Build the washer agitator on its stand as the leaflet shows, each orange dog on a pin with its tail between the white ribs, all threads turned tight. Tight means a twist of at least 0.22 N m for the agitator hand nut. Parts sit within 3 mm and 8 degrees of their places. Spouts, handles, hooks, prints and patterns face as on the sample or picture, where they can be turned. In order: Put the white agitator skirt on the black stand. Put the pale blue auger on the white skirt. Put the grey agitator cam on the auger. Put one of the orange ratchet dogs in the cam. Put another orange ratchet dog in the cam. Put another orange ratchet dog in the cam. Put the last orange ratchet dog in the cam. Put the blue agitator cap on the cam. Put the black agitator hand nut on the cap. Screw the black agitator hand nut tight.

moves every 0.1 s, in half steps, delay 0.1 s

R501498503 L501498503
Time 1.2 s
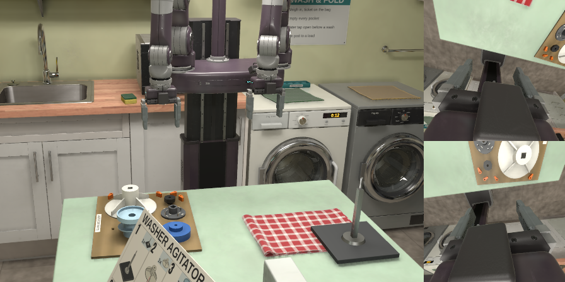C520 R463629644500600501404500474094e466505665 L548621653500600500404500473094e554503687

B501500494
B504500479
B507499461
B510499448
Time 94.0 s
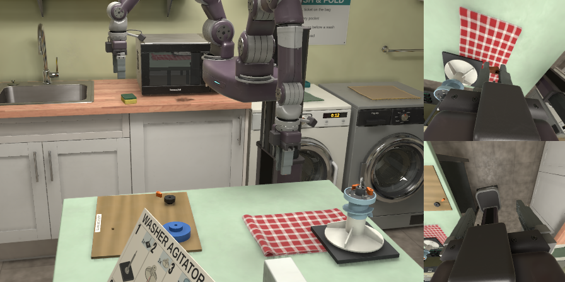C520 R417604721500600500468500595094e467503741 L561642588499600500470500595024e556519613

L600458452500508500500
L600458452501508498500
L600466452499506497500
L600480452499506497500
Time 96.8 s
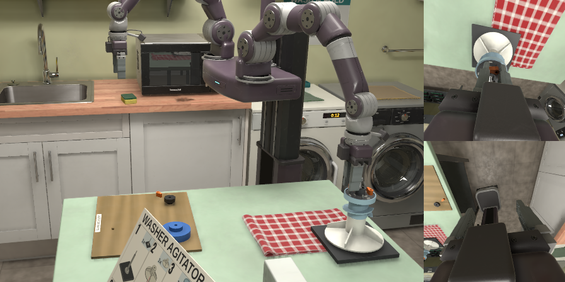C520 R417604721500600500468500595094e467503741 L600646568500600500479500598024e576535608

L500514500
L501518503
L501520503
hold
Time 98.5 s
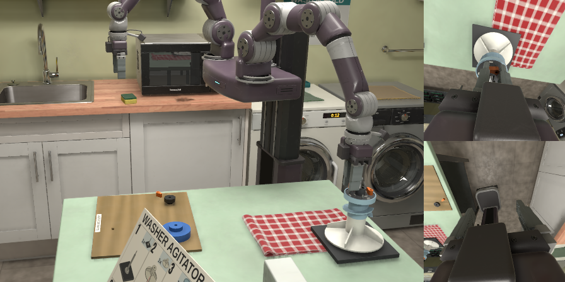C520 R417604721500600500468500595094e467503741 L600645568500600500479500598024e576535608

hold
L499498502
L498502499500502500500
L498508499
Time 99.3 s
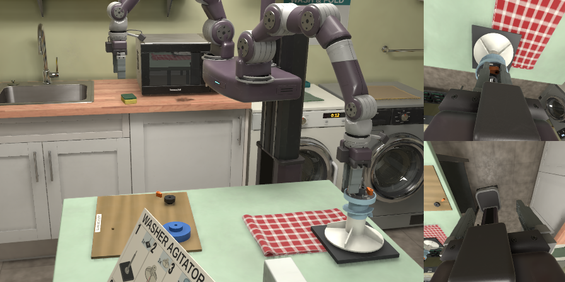C520 R417604721500600500468500595094e467503741 L599648568500600500480500598024e576537607

L498510503
hold
hold
hold
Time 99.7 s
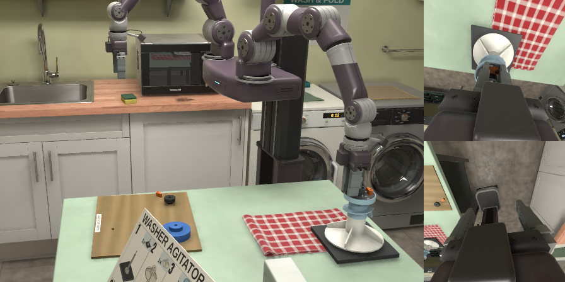C520 R417604721500600500468500595094e467503741 L599649568500600500480500598024e576538607

L501502503500500500510
hold
hold
L500498500
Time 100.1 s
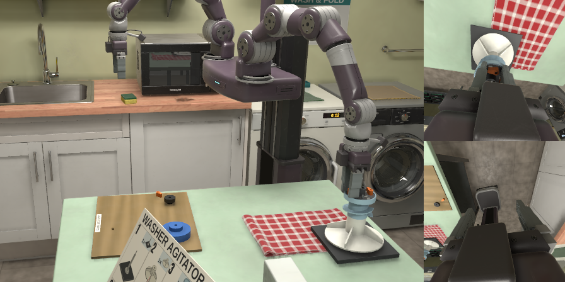C520 R417604721500600500468500595094e467503741 L599650568500600500480500598034e576539606

hold
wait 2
L501486503
L501472503
L501448503
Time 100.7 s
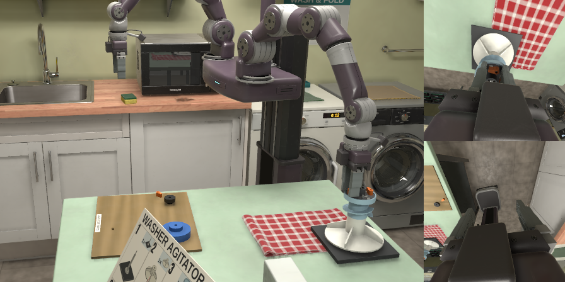C520 R417604721500600500468500595094e467503741 L599648568500600500480500598034e576538607

L494432506
L475426513500494500500
L452438526500490500500
L426462538500488500500
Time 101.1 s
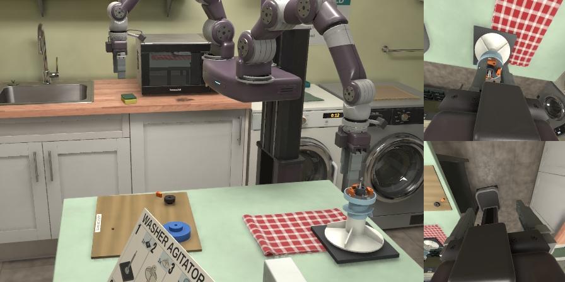C520 R418604721500600500468500595094e467503741 L596635569500600500477501597034e573528610

L408492548502488501500
L401512550502490501500
L399522549502490501500
L402526549501488503500
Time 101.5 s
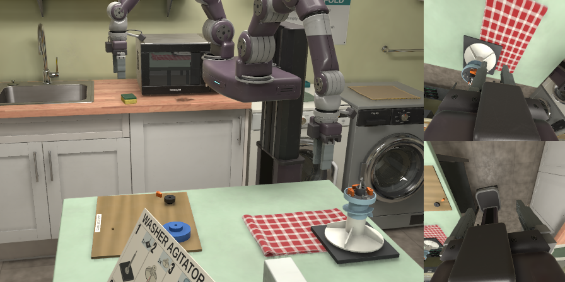C520 R417604721500600500468500595094e467503741 L575634580501600500469501595034e561518614

L401530550501488503500
L403530552500490500500
L403530552500490500500
L401532550501488503500
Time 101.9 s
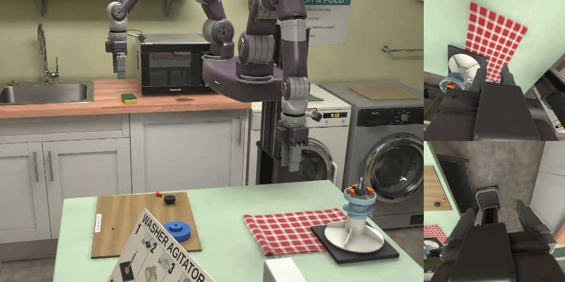C520 R417604721500600500468499595094e467503741 L558640588501600500462501593034e553517614

L401532550501488503500
L403532552501490503500
Re500498500 L403532552499490502500e423522501
L403532552500490500500e417524504
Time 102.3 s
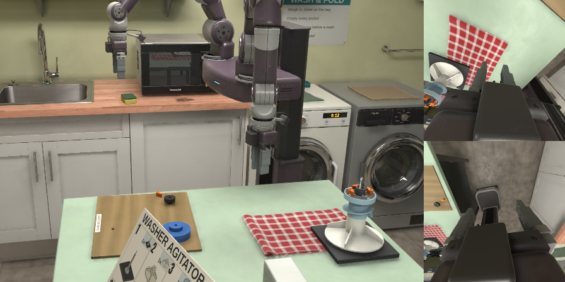C520 R417604721500600500468499595094e467503741 L535648599500600500454500589034e536521612

L401530550500488500500e410526504
Re500498500 L402530549500488500500e410528518
L403528547500488500500
L403528547501490503500
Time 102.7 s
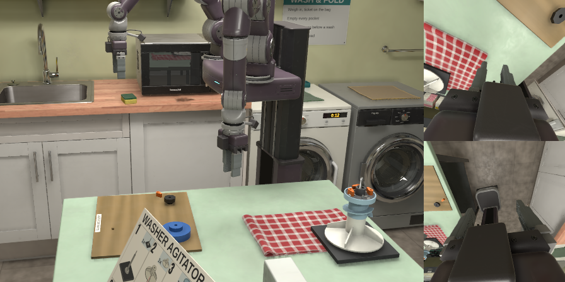C520 R417604721500600501468499595094e467503741 L515655610501600500447501585034e516527614

L402528549501490503500e419530552
Re498500499 L402528549501490503500e422530552
Re498498499 L400528548501490503500e431532560
L400528548501488503500e434532562
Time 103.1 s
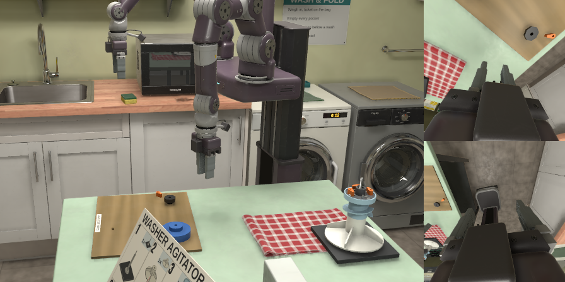C520 R417604721500600500468500595094e467502741 L498660619501600500441501581034e503532621

L400528548501488503500e431534555
Re498498499 L399528547502490501500e442536560
Re498496499 L399528547502490501500e454540563
Re498498499 L406526542499490502500e462540559
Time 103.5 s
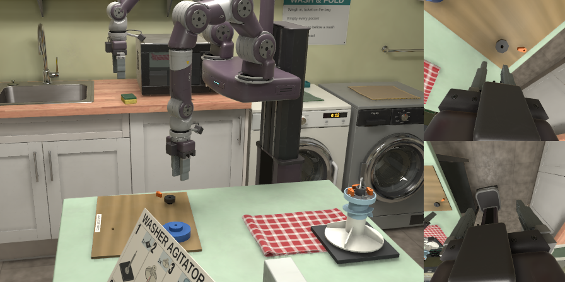C520 R417604721500600500468500595094e467502741 L478667628501600501435500576034e487539632

L416528541499490502500
L441536533
L463540521501496503500
L482534510
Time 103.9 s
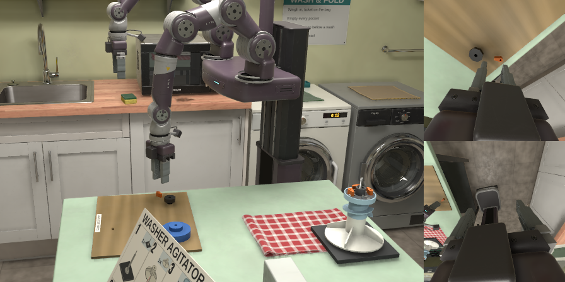C520 R417604721500600500468500595094e467502741 L463674636501600500431501572034e480547642

L492524505
hold
L502502501
hold
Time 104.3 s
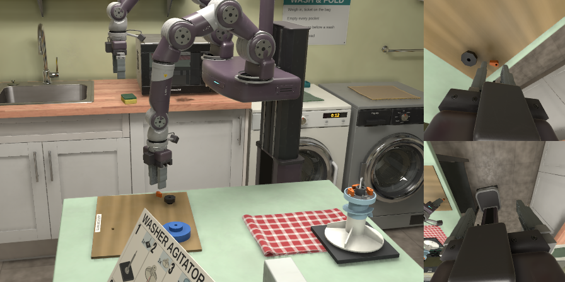C520 R417604721500600500468500595094e467502741 L461678636500600500430500572034e478553643

hold
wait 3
L503500499
hold
hold
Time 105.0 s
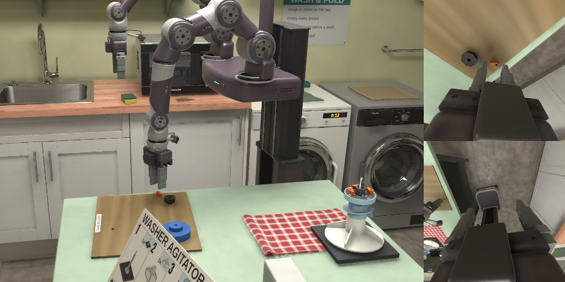C520 R417604721500600500468500595094e467502741 L461678636500600500430500572034e478553643

hold
L502506501
L503518502
L502530504
L501534503
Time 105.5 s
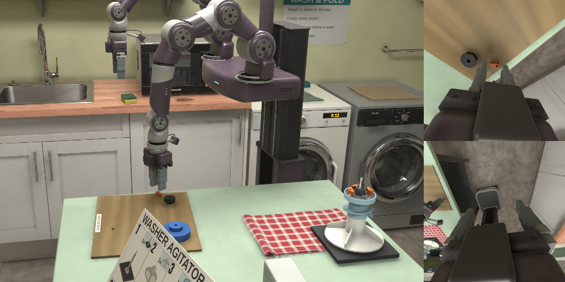C520 R417604721500600500468500595094e467502741 L461680636500600500430500572034e477555643

L502530501
L502520501500500500500
L502508501
hold
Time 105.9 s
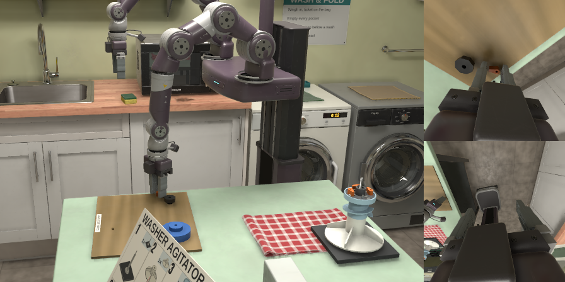C520 R417604721500600500468500595094e467502741 L461687636500600500430500572034e476561643

hold
L504498500500500500467
hold
L502500501
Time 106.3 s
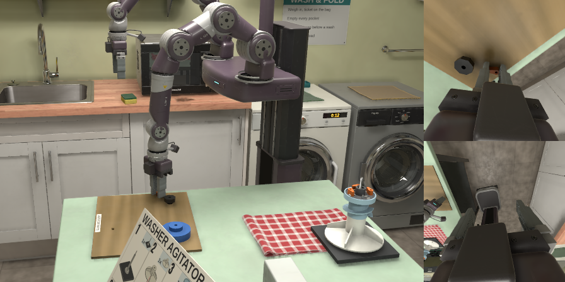C520 R417604721500600500468500595094e467502741 L461687636500600500430500572024e476561642

hold
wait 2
L502488501
L502474501
L504450500500496500500
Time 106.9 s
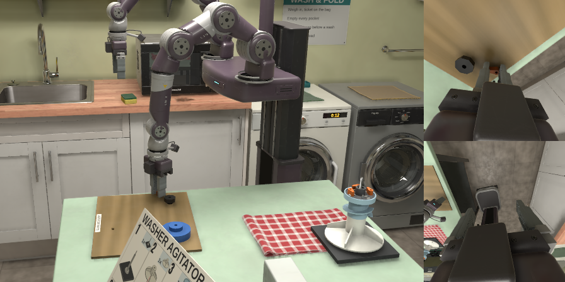C520 R417604721500600500468500595094e467502741 L461685636500600500430500572024e476561643

L515434495500490500500
L542436479500486500500
L574450462500482500500
L594460454501480498500
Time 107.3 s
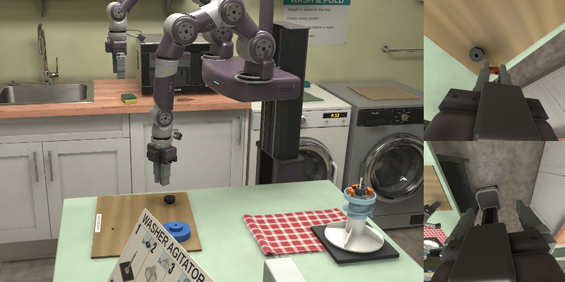C520 R417604721500600500468500595094e467502741 L469673632499600500424500565024e482547639

Re497502498 L601464451501480498500e573464457
L601468451501482498500e581470462
Re498502499 L601468451498482499500e576470456
L600468452498482499500e571468456
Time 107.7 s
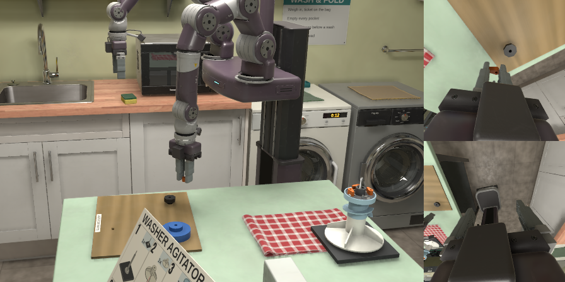C520 R417604721500600500468500595094e467502741 L486667623500600500417500556024e494541632

L600466452500482500500
L598466451501482498500
L597466448501482498500
L598466447500480500500
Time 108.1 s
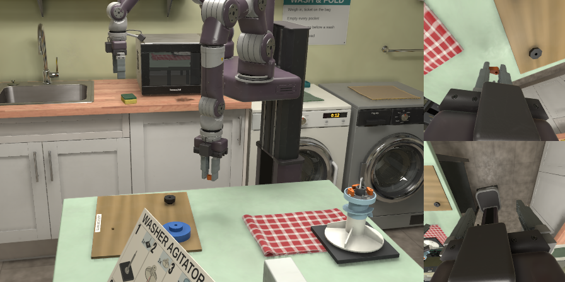C520 R417604721500600500468500595094e466502741 L506660614500600500411500545024e508534622

L601464451500480500500
L598464451500482500500e590472489
L597464448500482500500
L598464447500482500500
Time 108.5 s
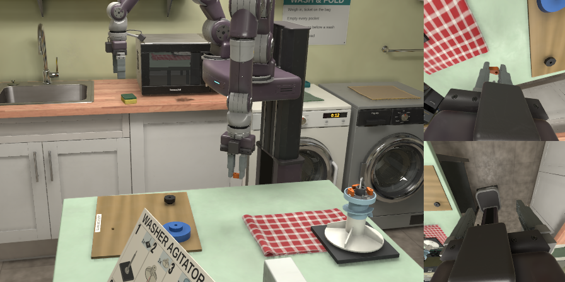C520 R417604721500600500468500595094e466502741 L526654604500600500406500533024e526528615

L601464451501482498500
L601466453501482498500
L602466452499480497500
L601466453499480497500
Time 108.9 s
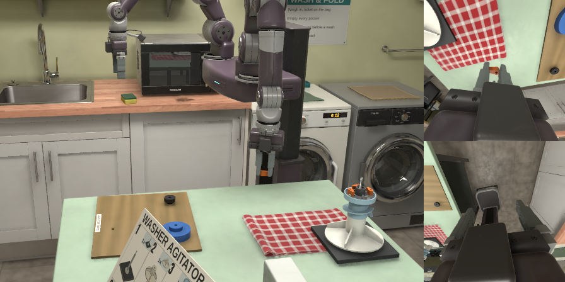C520 R417604721500600500468500595094e466502741 L546647593499600500402499520024e543523615

L601466453499482497500
L600466452498482499500
L601464453498482499500
L601464453501482498500
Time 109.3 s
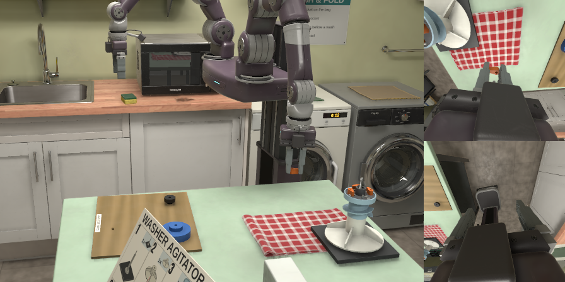C520 R417604721500600500468500595094e466502741 L568639582499600500400499506024e557521616

L601466453501482498500
L600466452499480497500
L599468454498480499500
L600476452498482499500
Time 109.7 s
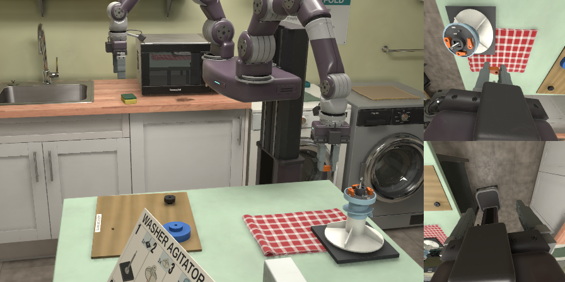C520 R417604721500600500468500595094e467502741 L588633572500600500400500492024e567524614

L599490454498482499500
L589514457499484497500
L571536467499488497500
L544550480498492499500
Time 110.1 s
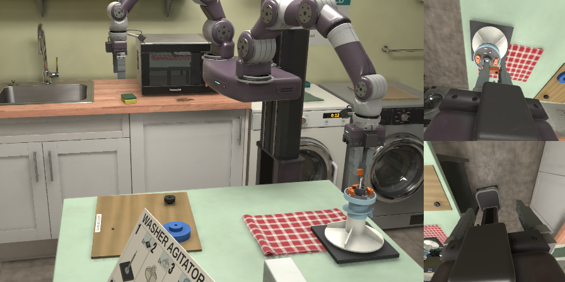C520 R418604721500600500468500595094e466502741 L606635563500600501402500482024e577535609

L519550493498496499500
L504540500
L499524502
L499510502
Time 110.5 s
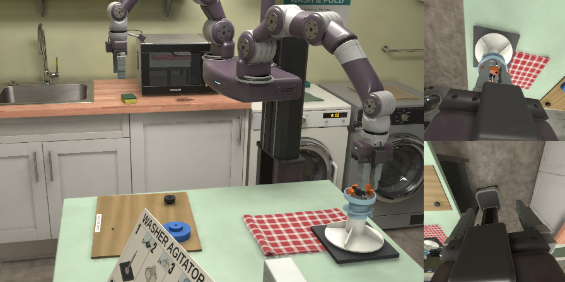C520 R417604721500600500468500595094e466502741 L609643561500600500402500480024e579542608

hold
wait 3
L498498503
hold
hold
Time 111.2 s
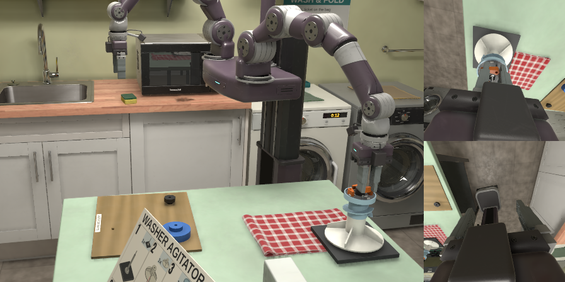C520 R417604721500600500468500595094e466502741 L608644561500600500402500480024e579543607

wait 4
L500500504500498500500
L500502504500496500500
L499506502
L499510502
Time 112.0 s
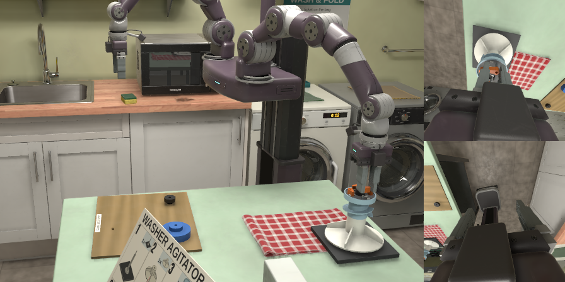C520 R417604721500600500468500595094e466502741 L608645562500600500402500478024e579543607

L499514502
L501514503
L501512503
L501510503
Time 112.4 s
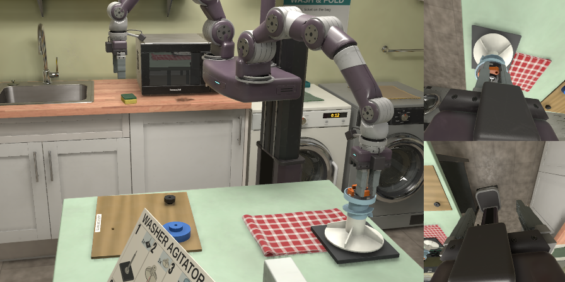C520 R417604721500600500468500595094e466502741 L608647562500600500402500478024e579545607

hold
L499500502
hold
hold
L499498502500500500510
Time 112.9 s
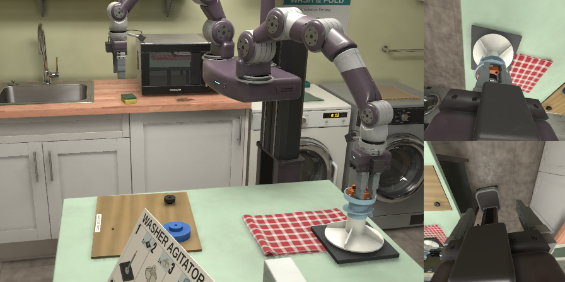C520 R417604721500600500468500595094e466502741 L608649562500600500402500478024e579547606

hold
hold
L501498503
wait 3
L499488502
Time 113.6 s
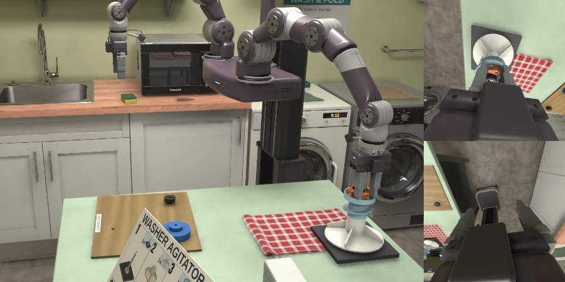C520 R417604721500600500468500595094e466502741 L608649562500600500402500478034e579547606

L499474502
L501450503500498500500
L495432504500496500519
L472428506500490500500
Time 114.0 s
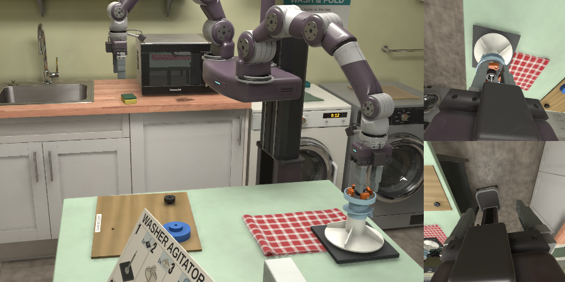C520 R417604721500600500468500595094e466502741 L608640562500600500403500477043e578540608

L442440508500484500500
L415468510500480500500
L396492509501480503500
L389510510501482503500
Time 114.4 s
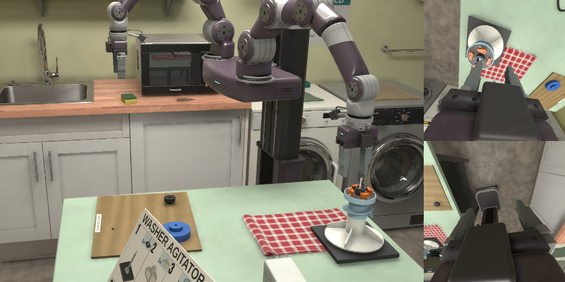C520 R417604721500600500468500595094e466502741 L592633563501600500406500465053e569529610

L391518511502482501500
L394526513502482501500
L391530513499482502500
L393532515499482502500
